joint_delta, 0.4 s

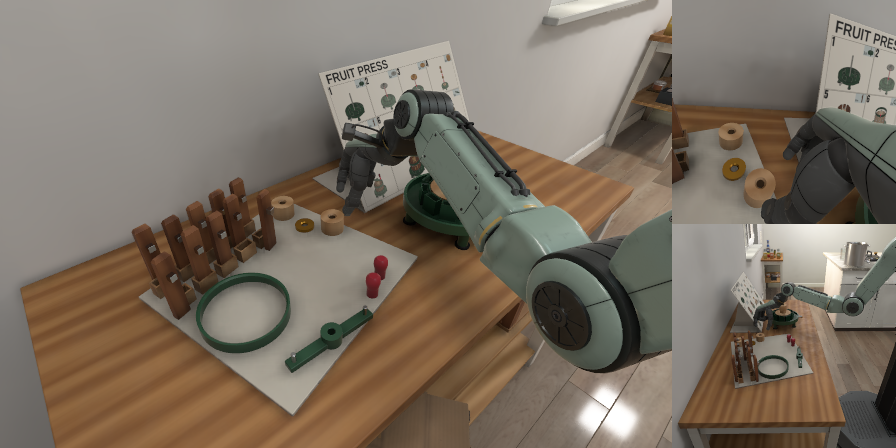R joints 23 20 82 11 -63 14, 710 -189 90, 17 29 -94, 85 -53 0, 41, tips 19 15 149, 19 97 150, 8 53 90, -13 48 80. Torso joints 696. Base. Camera 231 245 518, 60 -51 -61, -66 -75 -1

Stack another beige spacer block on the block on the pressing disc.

R475499461488551518501t500500500i500500500m500500499r500500500 B500500500
